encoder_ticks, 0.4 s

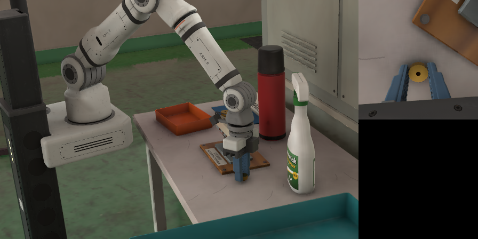R joints 65 46 94 0 40 0, 309 -523 818, -1 1 -100, 90 43 0, 26. Torso joints 481. Camera -471 -1783 1553, 40 84 -36, 89 -46 -8
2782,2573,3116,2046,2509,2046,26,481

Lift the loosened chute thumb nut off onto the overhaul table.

2782,2575,3116,2046,2507,2047,18,481
